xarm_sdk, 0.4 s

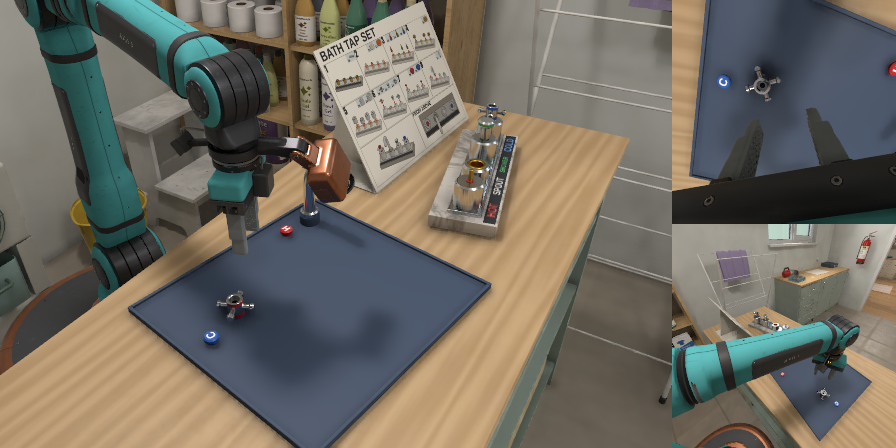R 417 -377 140, 0 1 -100, 16 99 1, 46. Base. Camera 567 -1078 652, -2 82 -58, 100 2 -1
arm.set_servo_cartesian([417.3, -377.0, 139.6, 179.3, -0.2, 171.0])
arm.set_gripper_position(359)
base.move(0.0, 0.0, 0.0)

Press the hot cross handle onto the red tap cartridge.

arm.set_servo_cartesian([392.2, -401.6, 74.7, 179.7, -0.2, 171.4])
